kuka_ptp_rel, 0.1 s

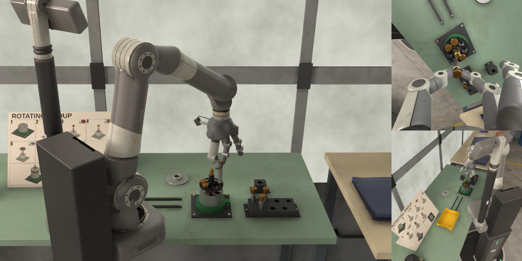R joints 1 4 3 119 -18 65 -32, 486 15 209, 3 0 -100, 96 28 3, 16, tips 0 -20 175, 30 102 173, 0 19 178, -30 98 175. Torso joints 760. Camera -634 -1078 1088, 61 66 -44, 74 -67 1

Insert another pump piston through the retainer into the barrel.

PTP_REL {A1 0.04, A2 0.00, A3 0.02, A4 -0.02, A5 0.08, A6 0.22, A7 -0.23}
GRIP(1.6)
SET_index({index_x 0.0, index_y -1.4, index_z 0.3})
